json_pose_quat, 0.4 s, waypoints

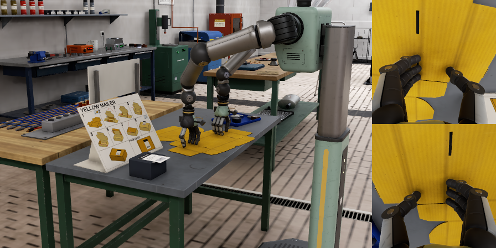R 506 -166 20, -1 1 -100, 16 99 0, 53, tips 0 -37 145, 23 33 146, 0 34 146, -23 32 146. L 557 132 21, 0 -1 -100, 15 99 -1, 51, tips 0 34 145, 23 -35 146, 0 -34 146, -23 -36 147. Base. Camera -503 2035 661, 48 -84 -24, -87 -49 0
{"right": {"position": [0.506, -0.166, 0.020], "rotation": [0.004, -0.081, -0.997, -0.003], "gripper": 0.053, "thumb": [0.000, -0.037, 0.145], "index": [0.023, 0.033, 0.146], "middle": [0.000, 0.034, 0.146], "ring": [-0.023, 0.032, 0.146]}, "left": {"position": [0.557, 0.132, 0.021], "rotation": [0.002, 0.073, 0.997, -0.003], "gripper": 0.051, "thumb": [0.000, 0.034, 0.145], "index": [0.023, -0.035, 0.146], "middle": [0.000, -0.034, 0.146], "ring": [-0.023, -0.036, 0.147]}, "base": [0.000, 0.000, 0.000]}

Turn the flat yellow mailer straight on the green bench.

{"right": {"position": [0.545, -0.152, 0.013], "rotation": [0.004, 0.000, -1.000, -0.003], "gripper": 0.051, "thumb": [0.000, -0.034, 0.146], "index": [0.023, 0.037, 0.147], "ring": [-0.023, 0.038, 0.148]}, "left": {"position": [0.544, 0.152, 0.015], "rotation": [0.000, -0.008, 1.000, 0.001], "gripper": 0.053, "thumb": [0.000, 0.037, 0.145], "index": [0.023, -0.035, 0.147], "ring": [-0.023, -0.034, 0.147]}}
